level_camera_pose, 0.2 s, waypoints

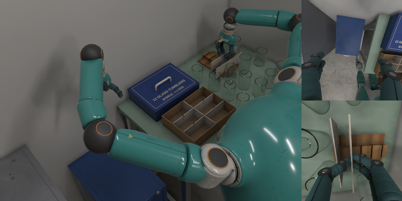R 282 1089 1346, -6 100 6, -64 -8 77, 0, tips 0 -8 145, 12 7 146, -12 6 146. L -241 893 855, 0 100 0, 71 0 71, 126, tips 0 75 145, 12 -74 147, -12 -74 147. Base. Camera 1968, -6 72 70, 100 8 0
R570772586494600506436492577000t500500500i500500500m500500500 L440723464500600500571500571126t500500500i500500500m500500500 B500500500

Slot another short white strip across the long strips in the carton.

R570763585494600506435492575000t500513493i500489495m500489495
